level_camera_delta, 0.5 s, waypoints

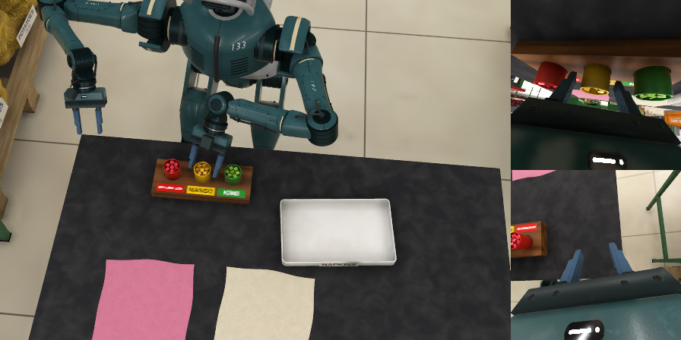R -467 1678 1105, 3 80 -60, -100 1 -4, 48. L -136 1752 1019, -26 76 -59, 91 0 -41, 68. Base. Camera 1812, 1 87 50, 100 -1 0

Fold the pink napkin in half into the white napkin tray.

R519510433500497500500 L498445487503490507480 B500500500
